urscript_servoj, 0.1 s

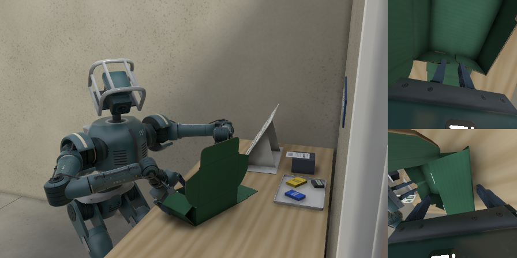R joints 87 42 -80 106 107 -64 62, 445 -37 92, 2 62 -79, -1 -79 -62, 110. L joints 90 51 -77 106 93 -101 -34, 446 222 82, 2 -1 -100, -100 0 -2, 29. Torso joints 244. Base. Camera 1428 -951 768, -67 69 -28, 72 70 -1
servoj([1.5188, 0.7301, -1.3877, 1.8460, 1.8646, -1.1256, 1.0798]) # right
rq_move(1) # right
servoj([1.5685, 0.8826, -1.3431, 1.8477, 1.6240, -1.7654, -0.5983]) # left
rq_move(187) # left
set_torso([0.244])
set_base([0.000, 0.000, 0.0000])

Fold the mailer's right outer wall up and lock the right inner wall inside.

servoj([1.5246, 0.7123, -1.3906, 1.8349, 1.8616, -1.1304, 1.0897]) # right
servoj([1.5508, 0.8820, -1.3578, 1.8405, 1.6108, -1.7544, -0.6072]) # left
rq_move(182) # left
set_base([0.000, 0.000, 0.0001])
